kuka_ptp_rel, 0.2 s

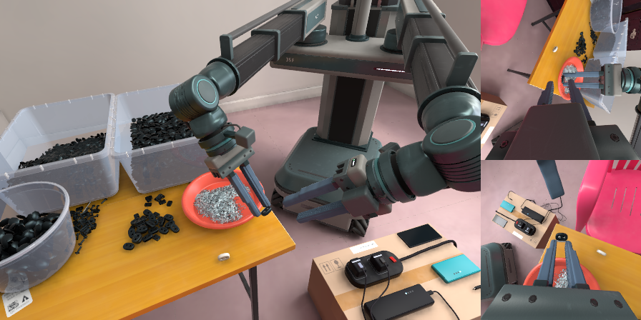R joints -4 206 207 31 -88 115, 865 1 703, 1 51 -86, 93 -32 -18, 16. L joints 6 185 236 49 -91 -3, 884 82 751, 7 -75 -66, 3 -66 75, 28. Torso joints 420. Camera 1203 170 1102, -68 -42 -60, -48 87 -6

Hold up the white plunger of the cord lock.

R: PTP_REL {A1 1.61, A2 1.1, A3 1.1, A4 6.51, A5 -0.85, A6 -5.64}
R: GRIP(0.0)
L: PTP_REL {A1 -1.31, A2 1.2, A3 0.9, A4 0.17, A5 -0.20, A6 0.19}
